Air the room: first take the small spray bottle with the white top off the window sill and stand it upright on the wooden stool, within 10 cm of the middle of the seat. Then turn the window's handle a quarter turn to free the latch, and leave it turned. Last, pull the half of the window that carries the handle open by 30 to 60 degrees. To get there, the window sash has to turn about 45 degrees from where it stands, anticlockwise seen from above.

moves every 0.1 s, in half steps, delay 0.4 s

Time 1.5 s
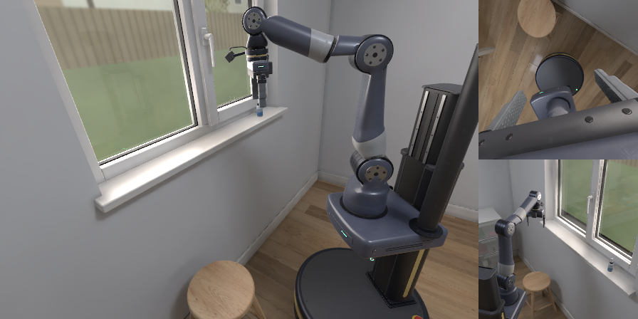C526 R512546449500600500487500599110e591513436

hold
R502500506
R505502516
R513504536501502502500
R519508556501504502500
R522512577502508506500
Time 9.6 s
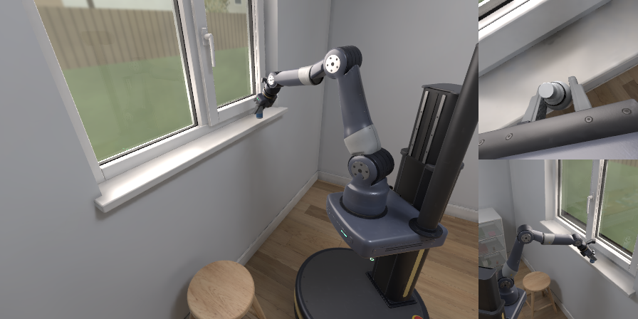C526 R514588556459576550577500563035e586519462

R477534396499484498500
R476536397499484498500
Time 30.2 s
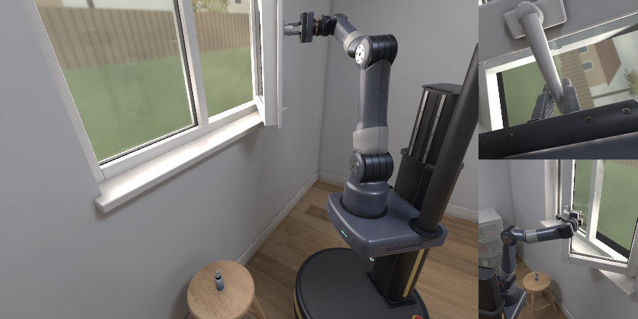C526 R546492540400500501500400501017e606515457

hold
R501502494
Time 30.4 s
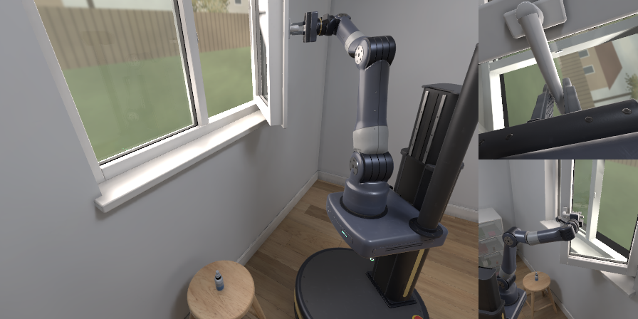C526 R550492540400500498500400501017e606516459

hold
R501502494502500499533
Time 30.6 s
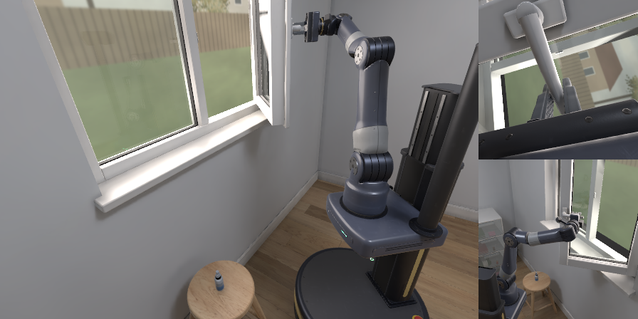C526 R550492540400500498500400501017e607516460

R502500499
R503500500
R504498502
R503498500500500500521
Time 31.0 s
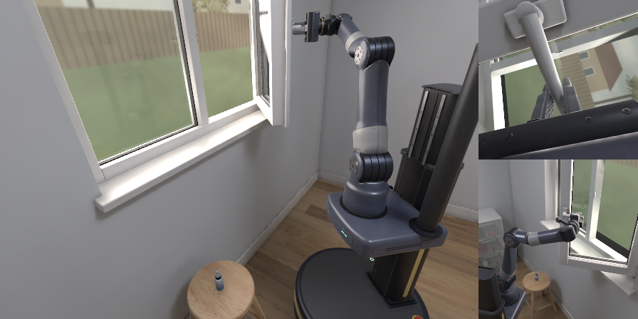C526 R550492540400500498500400501017e607516460

R509500498
R520500500500500500521
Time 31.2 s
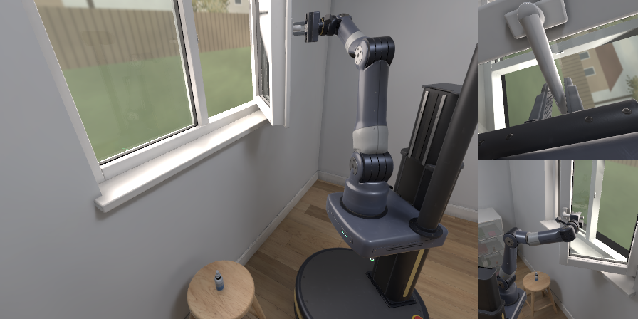C526 R550492540400500498500400500035e607516460

R540498502500502500500
R558500503500508500516
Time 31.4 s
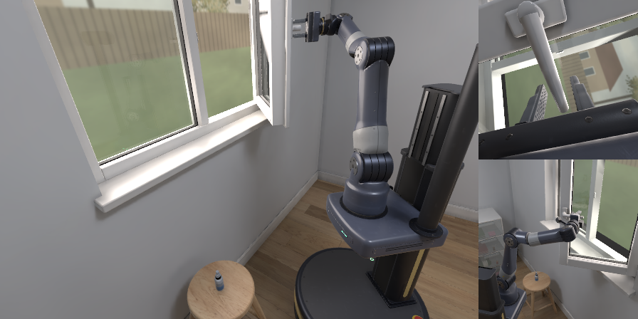C526 R551492541400500498500400500048e607516460

R572500505500516500500
R578498505500524500500
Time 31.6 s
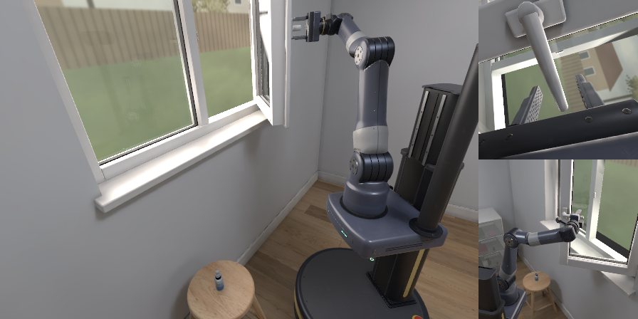C526 R552492541400500498500400500060e607516460

R572500507500524500500
R559500505500518500500
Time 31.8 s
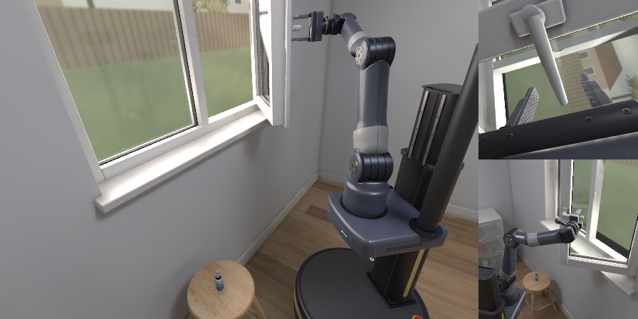C526 R557492541400500499500400500078e609516460

R541500504500510500500
R521500501
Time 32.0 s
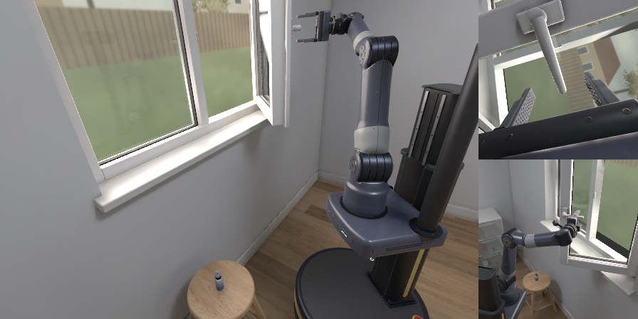C526 R566492542400500506500400500080e611515456

R508500501
hold
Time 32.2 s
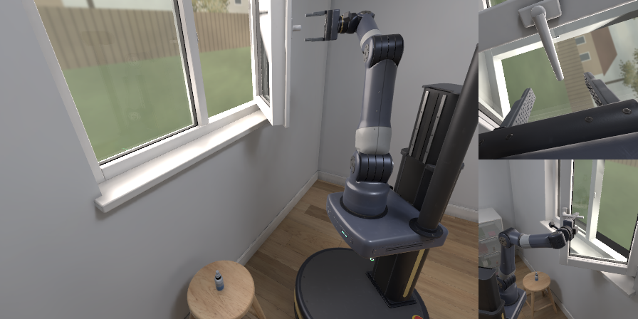C526 R574492542401500515500400500080e612515454

hold
hold
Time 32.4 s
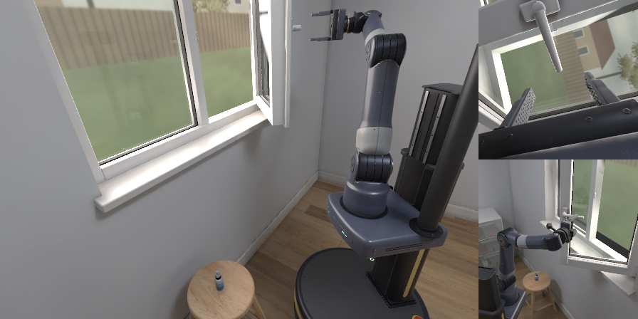C526 R578492543402500518500400500080e612515454

R499500498500502500500
hold
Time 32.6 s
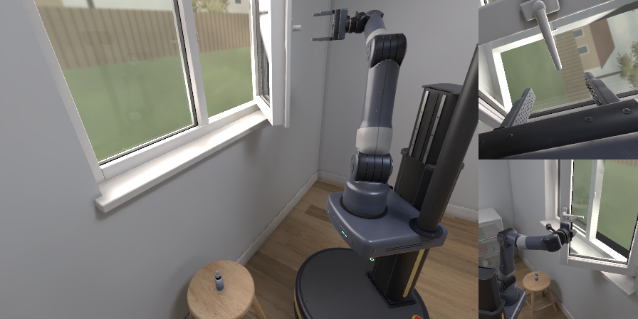C526 R578492543402500518500400500080e612515454

hold
hold
hold
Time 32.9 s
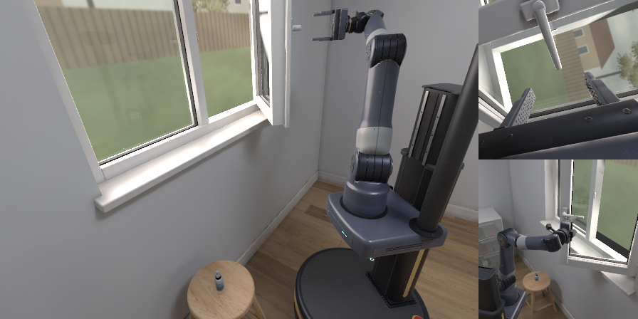C526 R578492543402500518500400500080e612515454

hold
hold
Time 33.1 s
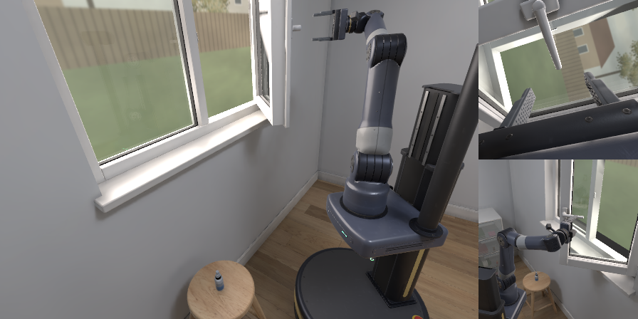C526 R578492543402500518500400500080e612515453

hold
hold
